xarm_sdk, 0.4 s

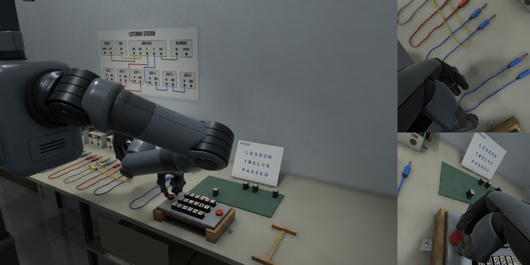R 429 -130 86, 0 0 -100, 94 -34 0, 17, tips 12 27 123, 25 60 124, 6 63 124, -14 43 56. L 443 70 176, 9 -71 -70, 8 -70 71, 46, tips 17 -16 124, 26 -79 125, 6 -78 124, -15 -79 121. Base. Camera -224 -776 607, 75 59 -31, 62 -79 -1
right.set_servo_cartesian([429.1, -129.5, 85.8, 179.8, -0.4, 70.4])
right.set_gripper_position(154)
right.move_thumb(11.8, 27.4, 122.8)
right.move_index(24.7, 59.8, 123.9)
right.move_middle(5.6, 62.8, 124.4)
right.move_ring(-13.6, 42.8, 56.0)
left.set_servo_cartesian([443.1, 70.0, 175.8, 134.6, -0.2, 7.0])
left.set_gripper_position(409)
left.move_thumb(17.2, -15.7, 123.7)
left.move_index(26.4, -78.6, 124.6)
left.move_middle(5.6, -78.3, 124.2)
left.move_ring(-15.4, -78.6, 121.1)
base.move(0.0, 0.0, 0.0)

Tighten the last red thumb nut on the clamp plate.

right.set_servo_cartesian([433.9, -161.4, 128.6, 179.8, -0.3, 71.9])
right.set_gripper_position(400)
right.move_thumb(16.5, 14.1, 123.3)
right.move_index(26.8, 77.5, 124.9)
right.move_middle(5.6, 78.7, 124.4)
right.move_ring(-13.5, 42.1, 62.9)
left.set_servo_cartesian([442.6, 70.8, 175.7, 134.7, -0.2, 7.0])
left.set_gripper_position(412)
left.move_thumb(17.3, -15.5, 123.7)
left.move_index(26.4, -78.8, 124.7)
left.move_middle(5.6, -78.4, 124.2)
left.move_ring(-15.7, -78.2, 121.1)
